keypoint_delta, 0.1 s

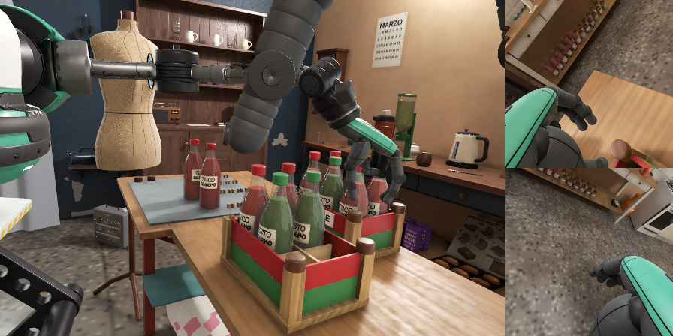R 58 9 120, -1 100 1, 100 1 -4, 96, tips 15 -12 123, 21 106 124, 4 106 125, -13 107 122, -28 104 102. L 217 152 553, 1 100 0, -100 1 1, 42, tips 15 -19 125, 23 -75 126, 6 -75 125, -10 -41 66, -21 -39 59. Base. Camera 368, 1 21 98, 100 -6 0

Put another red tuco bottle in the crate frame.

R500500500t500500500i500500500m500500500r500500500 L484455524494500498503501500t500501500i500499500m500499500r500500500l500500500 B500500500
